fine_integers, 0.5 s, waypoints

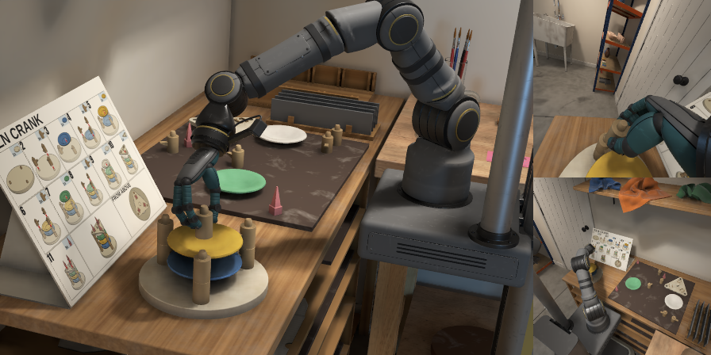R 391 429 1018, -34 22 -91, 54 84 0, 22, tips 12 23 104, 17 56 105, 4 57 105. Base. Camera -5 1542 1589, 24 -89 -39, -96 -28 6
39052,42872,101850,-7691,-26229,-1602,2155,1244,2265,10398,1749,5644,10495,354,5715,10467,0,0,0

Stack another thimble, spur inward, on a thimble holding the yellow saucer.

38889,44371,101818,-7819,-26223,-1717,666,1244,3665,9998,1700,4597,10206,383,5304,10362,16,-6,1
